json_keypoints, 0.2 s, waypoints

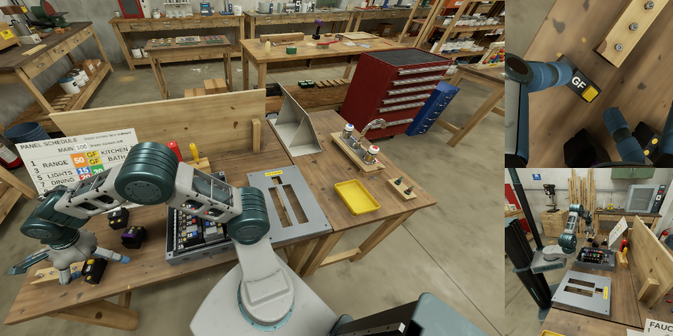R 521 360 108, 18 25 -95, 79 -61 -1, 52, tips 0 -36 157, 124 0 138, 0 35 157, -124 0 138. Base. Head -43 46. Camera -1 108 750, 51 -48 -72, -68 -73 0
{"arm": {"points": [499.3, 330.2, 222.5, 492.3, 381.7, 108.5, 549.4, 337.9, 107.9], "thumb": [0.0, -35.5, 157.3], "index": [123.9, 0.0, 138.2], "middle": [0.0, 35.4, 157.3], "ring": [-124.0, 0.0, 138.2]}, "base": [0.0, 0.0, 0.000], "head": [-0.751, 0.799]}

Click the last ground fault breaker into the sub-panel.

{"arm": {"points": [499.8, 329.8, 209.3, 493.2, 381.4, 95.4, 550.1, 336.9, 94.8], "thumb": [0.0, -35.8, 157.4], "index": [123.3, 0.0, 138.1], "middle": [0.0, 35.5, 157.3], "ring": [-123.6, 0.0, 138.2]}, "base": [-0.1, 0.0, 0.000], "head": [-0.749, 0.799]}
